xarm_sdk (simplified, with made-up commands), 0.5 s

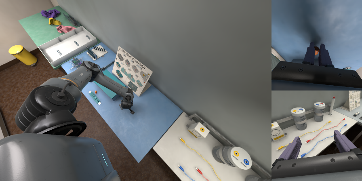R 276 -325 280, 81 -48 -35, -43 -88 21, 94. L 271 362 28, 1 34 -94, -100 1 0, 16. Base. Head 57 64. Camera 194 52 928, 24 37 -90, 84 -55 0
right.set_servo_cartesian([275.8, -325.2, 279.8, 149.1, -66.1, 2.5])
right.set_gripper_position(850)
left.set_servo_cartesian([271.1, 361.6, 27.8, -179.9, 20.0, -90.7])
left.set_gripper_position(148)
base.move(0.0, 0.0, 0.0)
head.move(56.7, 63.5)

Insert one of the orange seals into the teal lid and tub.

right.set_servo_cartesian([275.9, -324.9, 279.7, 149.1, -66.1, 2.5])
left.set_servo_cartesian([269.6, 367.4, 109.5, -179.5, 15.5, -83.7])
left.set_gripper_position(0)
head.move(56.6, 63.5)
